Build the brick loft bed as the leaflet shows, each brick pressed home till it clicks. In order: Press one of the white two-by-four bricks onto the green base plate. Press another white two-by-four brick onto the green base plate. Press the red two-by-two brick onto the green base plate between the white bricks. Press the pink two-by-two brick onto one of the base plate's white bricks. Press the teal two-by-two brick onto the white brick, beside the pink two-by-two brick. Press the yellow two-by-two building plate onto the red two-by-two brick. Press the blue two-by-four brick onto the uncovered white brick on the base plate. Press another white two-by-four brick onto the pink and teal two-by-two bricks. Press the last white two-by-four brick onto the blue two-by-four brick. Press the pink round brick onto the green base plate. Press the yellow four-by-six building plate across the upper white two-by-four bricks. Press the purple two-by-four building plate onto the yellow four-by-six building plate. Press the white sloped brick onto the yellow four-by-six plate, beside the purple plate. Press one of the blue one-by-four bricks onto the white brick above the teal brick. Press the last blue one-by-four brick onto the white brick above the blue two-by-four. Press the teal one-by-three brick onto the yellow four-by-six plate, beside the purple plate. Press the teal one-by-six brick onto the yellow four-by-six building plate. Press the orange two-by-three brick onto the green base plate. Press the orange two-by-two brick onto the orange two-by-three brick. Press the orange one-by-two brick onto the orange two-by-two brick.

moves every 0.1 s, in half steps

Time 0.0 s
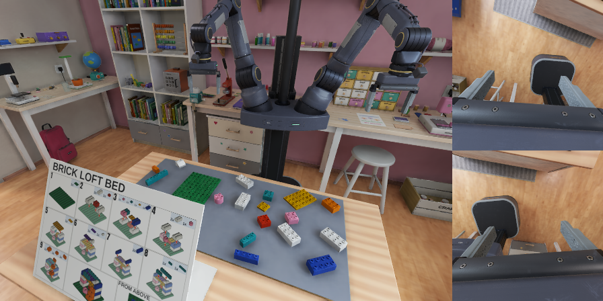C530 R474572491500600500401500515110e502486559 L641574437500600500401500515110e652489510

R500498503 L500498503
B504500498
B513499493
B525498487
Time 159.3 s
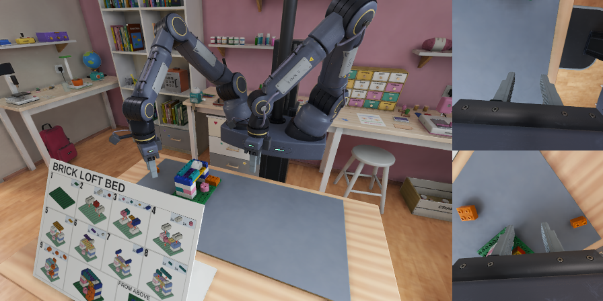C530 R434618402500600500450500586046e452511461 L525612407499600500540500592043e580497413

R553530385 L600470484
R554530386 L570486489
R550530396 L539504496
R536530427 L516508498
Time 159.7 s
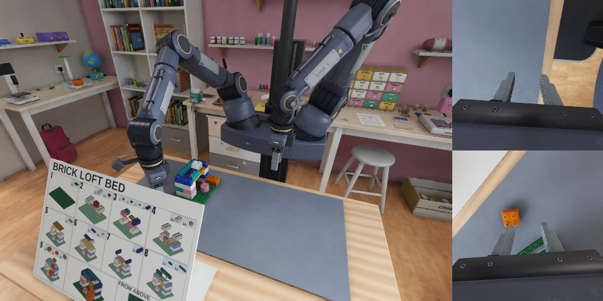C530 R445624378500600500450500587046e457523442 L541609404500600500540500592043e593493416

R520526461 L506502500
R507514487
hold
L501500501
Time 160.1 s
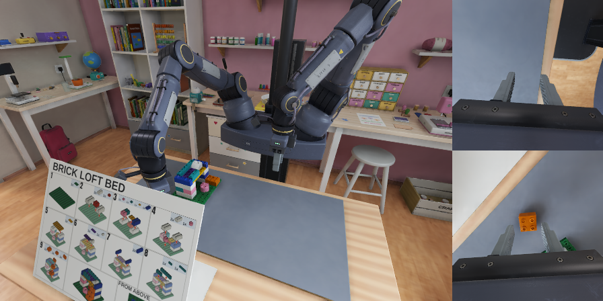C530 R447628372500600500450500587046e458528438 L541610404500600500540500592043e593493416

hold
hold
hold
R501512501
R499526501
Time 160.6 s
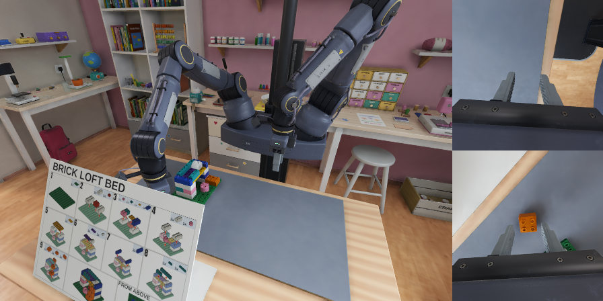C530 R447630372500600500450500586046e458528438 L541610404500600500540500592043e593493416

R499534501
R499530501
R501518501
hold
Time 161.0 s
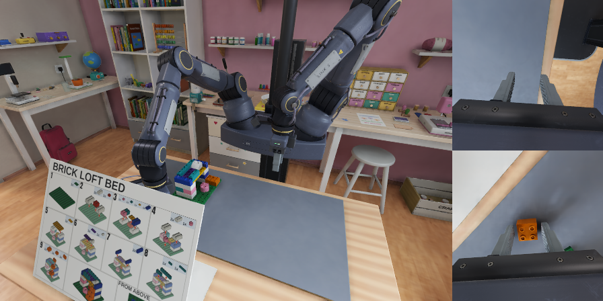C530 R447636372500600500450500586046e458532436 L541610404500600500540500592043e593493416

R501498501
R501498501500498500460
R501498501500498500460
R501498501500500500460
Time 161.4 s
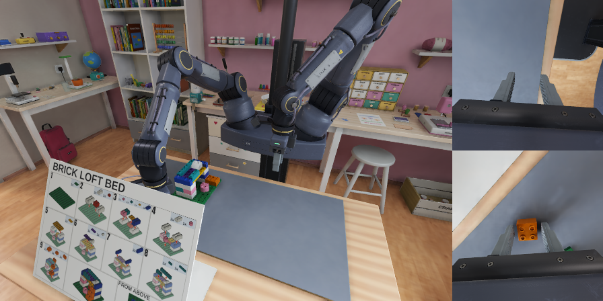C530 R447636372500600500449500586046e458532436 L541610404500600500540500592043e593493416

hold
R501498501500500500460
hold
hold
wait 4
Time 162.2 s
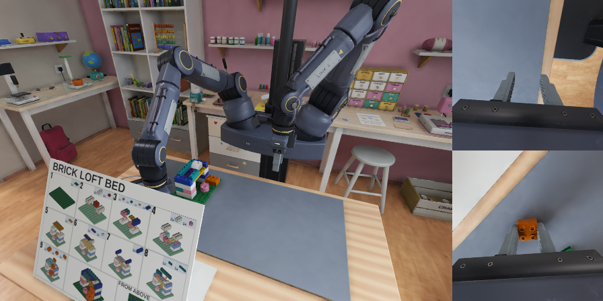C530 R447636372500600500449500586031e458532436 L541610404500600500540500592043e593493416

R501474501
R503448503499502501500e501472517
R515424516499510501500e505448530
R530418536500522500500
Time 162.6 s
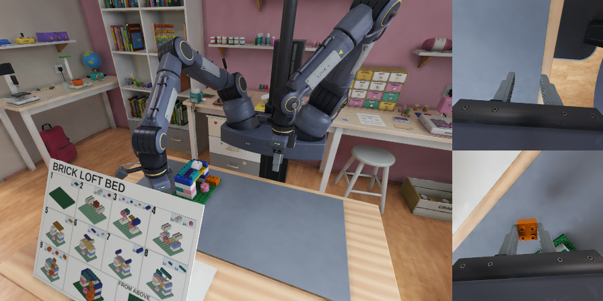C530 R448627374500600499452500588031e458526440 L541610404500600500540500592043e593493416

R549410556501536499500
R563416576503546500500
R572434587503552500500
R575454589500556500500
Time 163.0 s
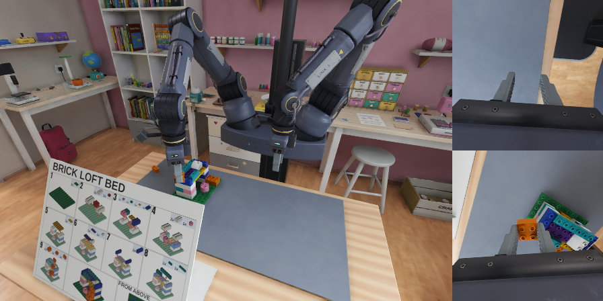C530 R462609390500600500486500599031e466506452 L541610404500600500540500592043e593493416

R580478594500560500500
R587492603501564499500
R584504600501558499500
R574514588501548499500
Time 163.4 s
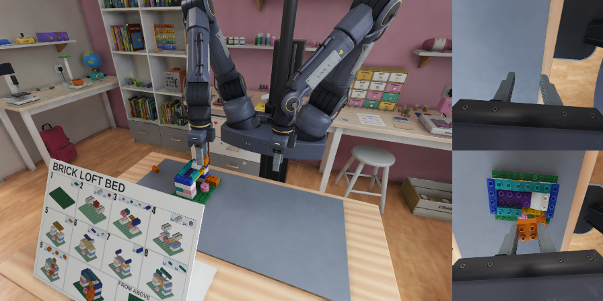C530 R479608411500600500529500596031e475494465 L541610404500600500540500592043e593493416

R550542561500534500500e517492499
R522566526500518500500
R504578504
R496574496
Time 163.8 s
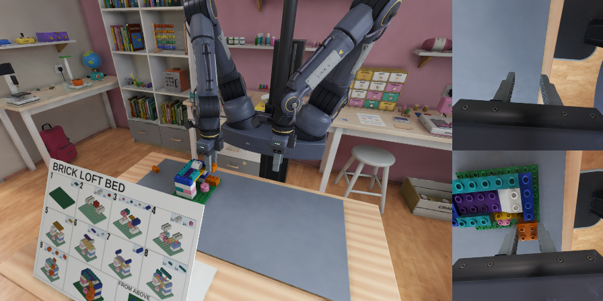C530 R483621416500600500540500592031e478496459 L541610404500600500540500592043e593493416

R496550496
R499522499
hold
hold
hold
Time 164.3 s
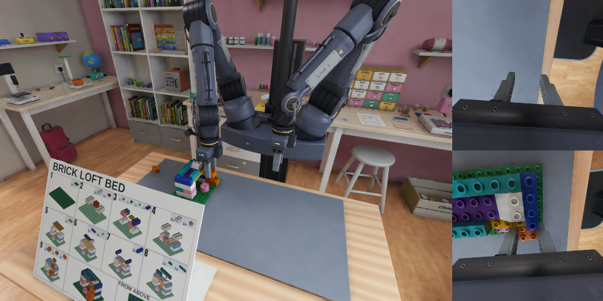C530 R483626415500600500540500592031e478499453 L541610404500600500540500592043e593493416

R501504501
R500508503500502500500
R499508501
R499504501
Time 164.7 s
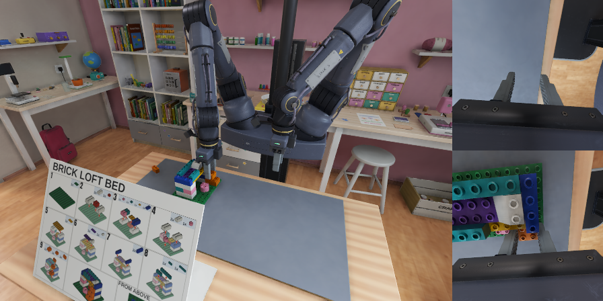C530 R482628415500600500541500591031e477500452 L541610404500600500540500592043e593493416

R500504503
R500506503
hold
hold
R500508503
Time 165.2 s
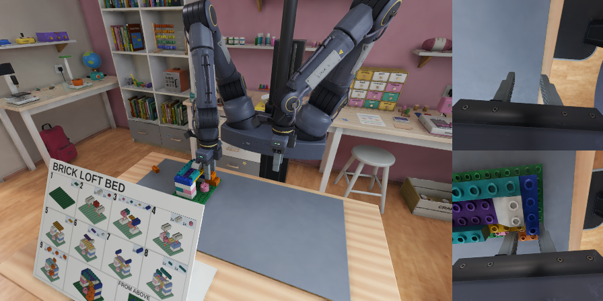C530 R482628415500600500541500591031e477500452 L541610404500600500540500592043e593493416

R502514504
R500518506503500500500
R502518507
R502518507
hold
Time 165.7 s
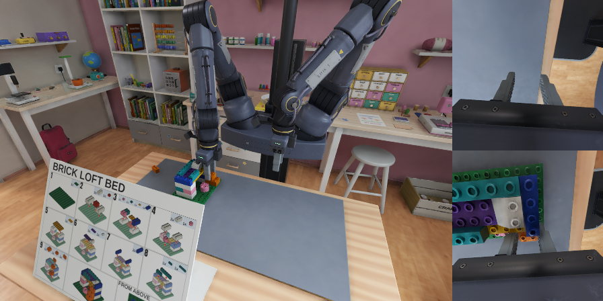C530 R482629415500600500541500591031e477501451 L541610404500600500540500592043e593493416

hold
R502510504
R501502501500500500512
R501500501
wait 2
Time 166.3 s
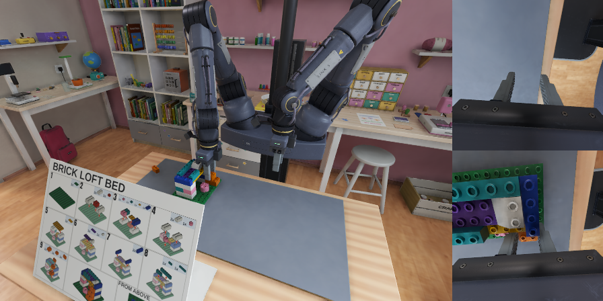C530 R482629415500600500541500591031e478501451 L541610404500600500540500592043e593493416

hold
hold
hold
hold
hold
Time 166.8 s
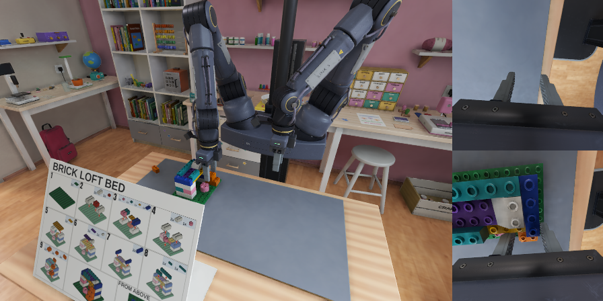C530 R482629415500600500541500591043e478501451 L541610404500600500540500592043e593493416

hold
R503476500
R503450500500500500503
R500424503500496500500
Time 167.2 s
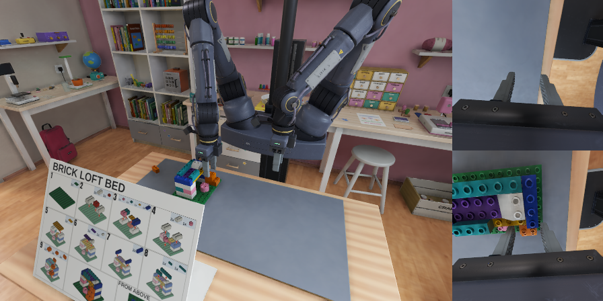C530 R482624415500600500541500591043e478498455 L541610404500600500540500592043e593493416

R492414506500490500500
R462434514500476500500
R432466526500462500500
R406488536500446500500
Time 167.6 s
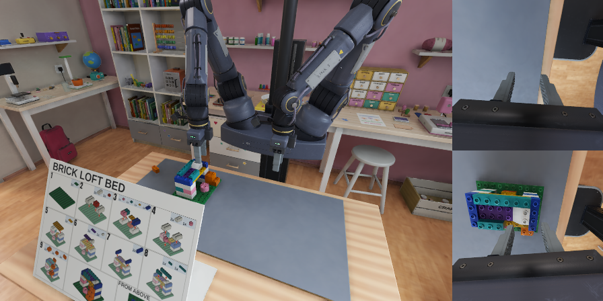C530 R472611419500600500520500598046e473493469 L541610404500600500540500592043e593493416

R397500540501438501500
R395514539501434501500
R391528540500432500500
R392540542500432500500e440532518
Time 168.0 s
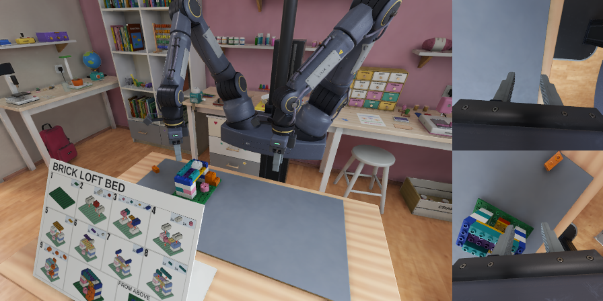C530 R449615428501600500472500596046e463496476 L541610404500600500540500592043e593493416

R392546542499432501500
R395548539499434501500
R406544536500440503500
R433540528501456501500
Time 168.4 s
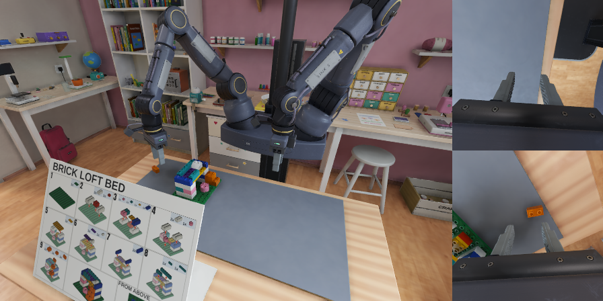C530 R428625436500600500433500574046e450504479 L541610404500600500540500592043e593493416

R468530514500478500500
R489516506499492501500
R499504501
hold
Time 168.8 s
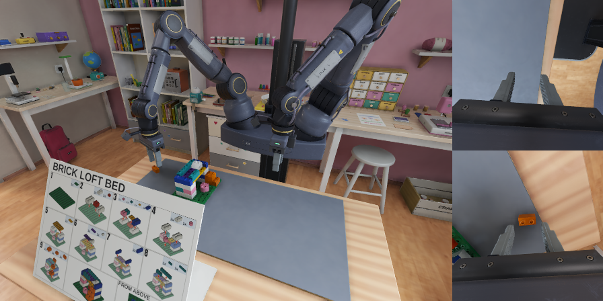C530 R425628436500600500428500570046e447507479 L541610404500600500540500592043e593493416

hold
R503512500500498500500
R501526501
R501532501
